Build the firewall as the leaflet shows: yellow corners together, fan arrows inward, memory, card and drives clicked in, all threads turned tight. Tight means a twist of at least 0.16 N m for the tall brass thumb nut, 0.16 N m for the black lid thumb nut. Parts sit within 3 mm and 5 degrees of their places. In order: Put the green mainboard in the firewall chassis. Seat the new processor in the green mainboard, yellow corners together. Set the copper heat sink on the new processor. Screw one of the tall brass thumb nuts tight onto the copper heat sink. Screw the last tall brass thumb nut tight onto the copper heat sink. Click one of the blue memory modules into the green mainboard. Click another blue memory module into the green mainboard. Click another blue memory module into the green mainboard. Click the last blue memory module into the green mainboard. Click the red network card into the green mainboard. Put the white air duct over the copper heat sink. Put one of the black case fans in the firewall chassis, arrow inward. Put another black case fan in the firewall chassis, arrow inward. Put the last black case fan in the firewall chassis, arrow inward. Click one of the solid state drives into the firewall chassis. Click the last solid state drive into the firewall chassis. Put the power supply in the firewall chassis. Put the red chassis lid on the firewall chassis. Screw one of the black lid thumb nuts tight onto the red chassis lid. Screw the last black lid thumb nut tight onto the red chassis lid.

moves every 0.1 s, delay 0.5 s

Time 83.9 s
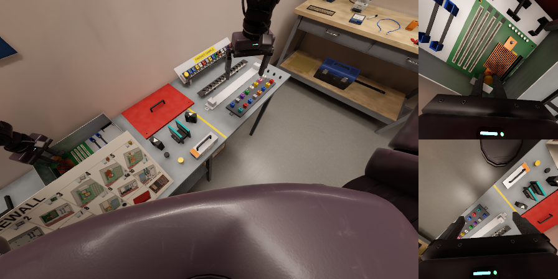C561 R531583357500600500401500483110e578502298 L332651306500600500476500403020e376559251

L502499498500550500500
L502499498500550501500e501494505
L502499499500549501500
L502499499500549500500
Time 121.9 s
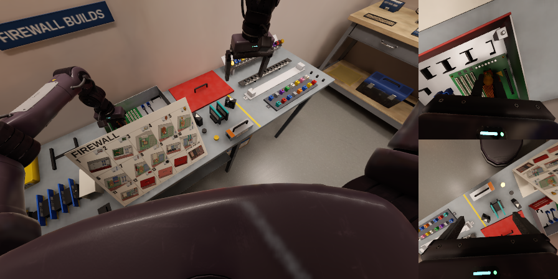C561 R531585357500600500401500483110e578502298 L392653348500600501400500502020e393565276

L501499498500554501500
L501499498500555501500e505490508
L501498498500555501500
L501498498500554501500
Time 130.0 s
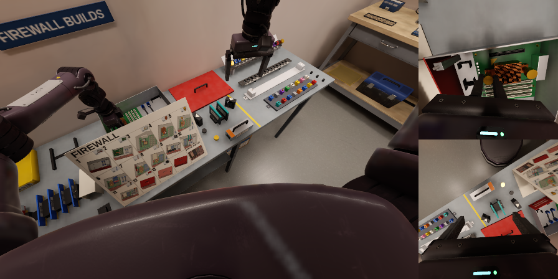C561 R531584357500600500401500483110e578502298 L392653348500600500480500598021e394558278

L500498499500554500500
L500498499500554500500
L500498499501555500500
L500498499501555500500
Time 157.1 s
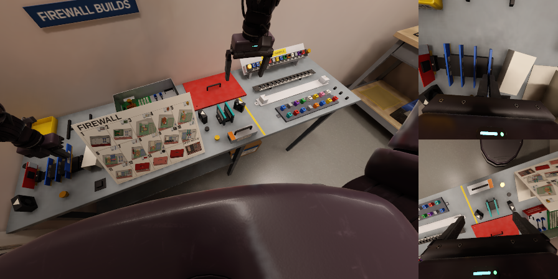C561 R531584357500600500401500483110e579502298 L347640307500600500593500538003e372546241

L509498511500465500500
L510499511500464500500
L510499510500463500500e505497516
L509499510500463501500e505496516
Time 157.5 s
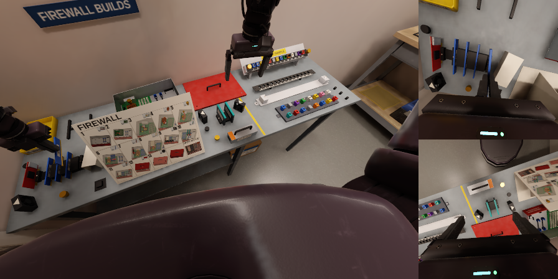C561 R531584357500600500401500483110e578502299 L349630309500600500580500560003e372543241

L509498511500463501500e505500516
L510499511500463500500e506498517
L509499511500463500500e506497516
L509498511500463500500e506498515
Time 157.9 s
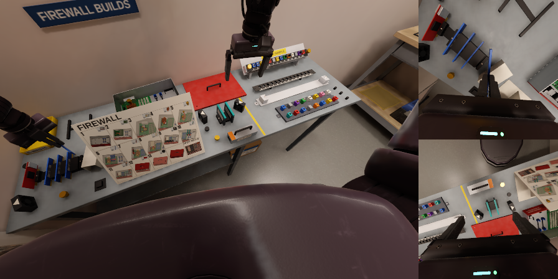C561 R531584357500600500401500483110e579502298 L352630314501600500538500593003e373543245

L509499510500463500500
L509499511500463500500
L509499510500464500500e507500516
L509499509500467501500e507498515
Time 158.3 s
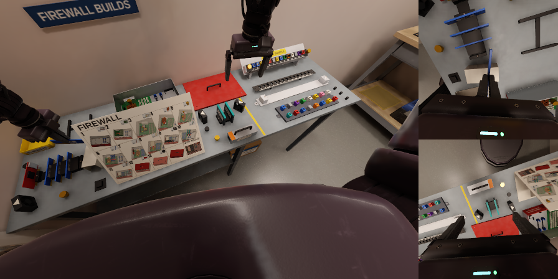C561 R531585357500600500401500483110e579502298 L355629320500600500482500598003e375542250

L508498508500472501500
L506499505500480500500
L504499502500488500500
L502499500501494500500
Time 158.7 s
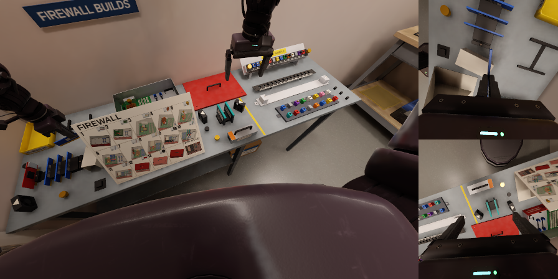C561 R531584357500600500401500483110e579502298 L359629325500600500433501574003e377542255

hold
L501498498500500500500
L502498499
hold
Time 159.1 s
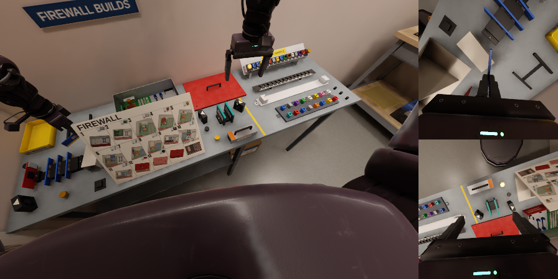C561 R531584357500600500401500483110e578502298 L361630327500600499413500549003e378542258

hold
hold
L501499498
hold
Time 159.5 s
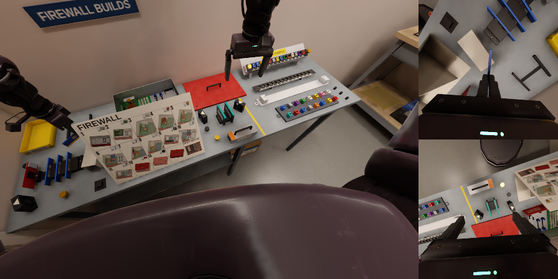C561 R531584357500600500401500483110e579502298 L361629328500600500412500548003e378542258

L502499498
hold
hold
hold
B502499496
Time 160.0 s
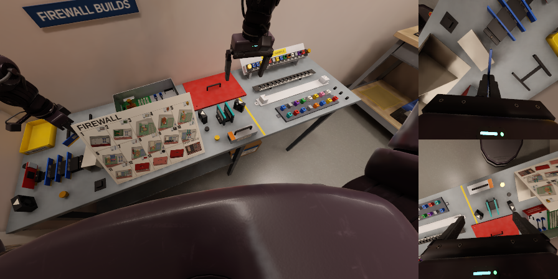C561 R531584357500600500401500483110e578502298 L361629327500600500412500548003e378542257

B510498487
B521496474
B530494462
B535493455
B536492453
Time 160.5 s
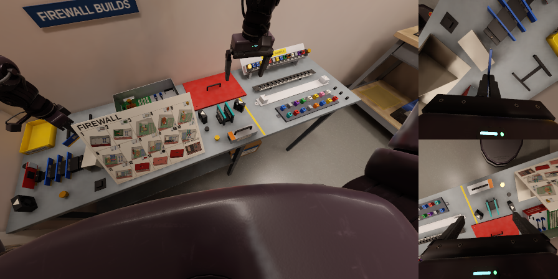C561 R531584357500600500401500483110e579502298 L361630327500600500412500548003e378542258

B534493456
B527494464
B518496476
B507498490
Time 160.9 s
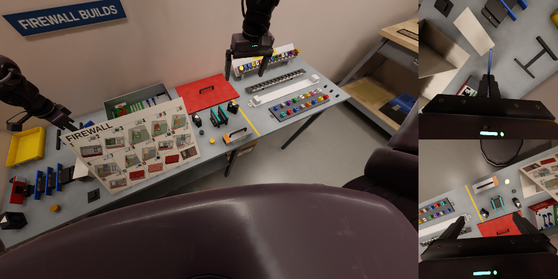C561 R532584358500600500401500483110e580503301 L362630329500600500412500548003e380543264

hold
hold
hold
hold
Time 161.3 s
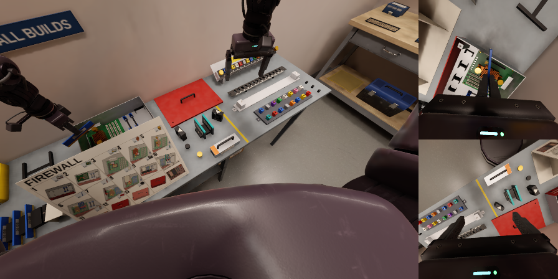C562 R531585356500600500401500483110e579502296 L361630326500600499412500548003e377542256

hold
hold
hold
hold
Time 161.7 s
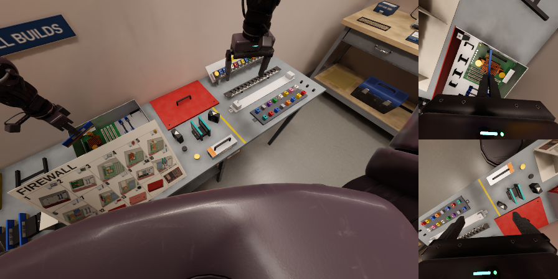C561 R531584357500600500401500483110e579502299 L361629327500600500412500548003e378542258

hold
L503499501500492500500
L505499505500483500500e506497511
L507499508500474500500e507497513
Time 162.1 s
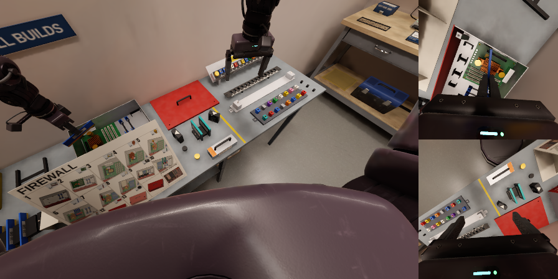C561 R531585357500600500401500483110e578502298 L361630327500600500412500548003e378542257

L509498510500467500500e508498514
L509499510500464500500e508500514
L508498510501464501500e508503514
L509498509500464500500e510501516
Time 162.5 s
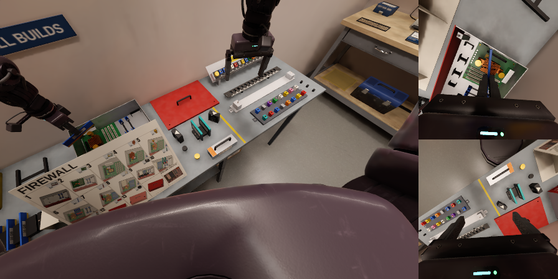C561 R531584357500600500401500483110e579502299 L361629328500600500410500544003e378543258

L509500509500465500500e511500517
L508505509501470500500
L506514506501476500500
L504526502500485500500
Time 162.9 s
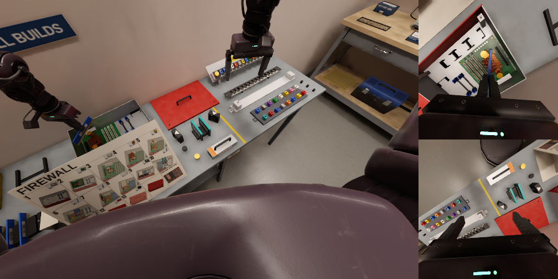C561 R531584357500600500401500483110e578502298 L364630333500600500400500492003e381542263

L502533500500494500500
L502534499
L501530499
L501521499
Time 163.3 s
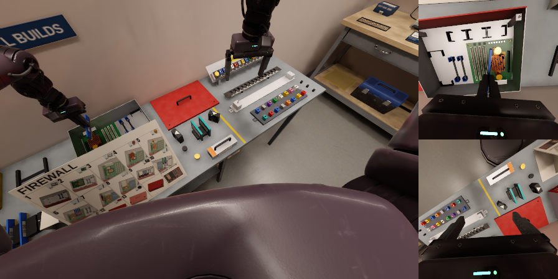C561 R531585357500600500401500483110e578502298 L367632337500600500416500446003e383544267

L502512499
L502504498
L501500498
hold
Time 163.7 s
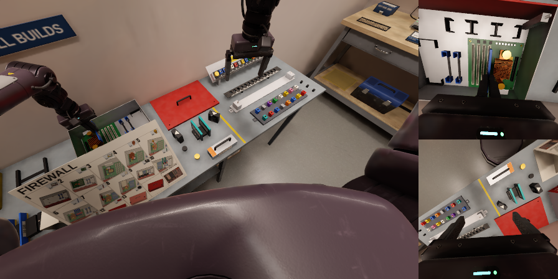C561 R531585357500600500401500483110e579502298 L368646338500600500421500439003e386551270

hold
hold
hold
hold
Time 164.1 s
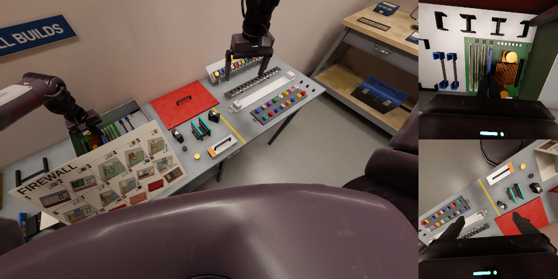C561 R531585357500600500401500483110e578502298 L368651338500600500421500439003e386553271

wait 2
L503500498500499500500
L504502498
L503505498
L502506499
L502506499
L502505499
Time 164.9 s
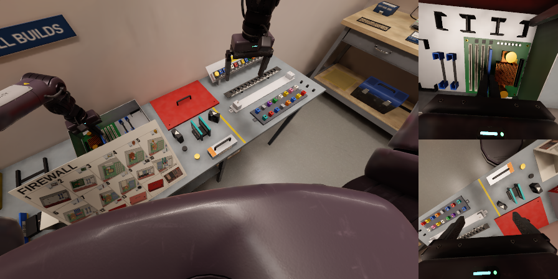C561 R531585357500600500401500483110e578502298 L368651338500600500421500438003e386553271

L501503498
hold
hold
L501505498
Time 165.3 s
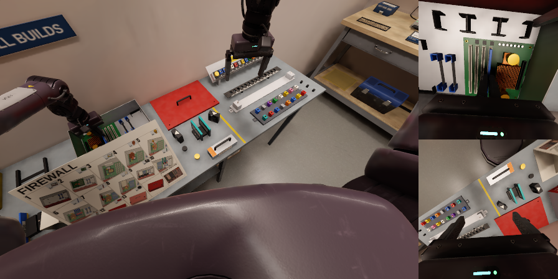C561 R531585357500600500401500483110e578502298 L369654338500600500421500438003e387555271

L501510497
L500515496
L500520495
L500521495
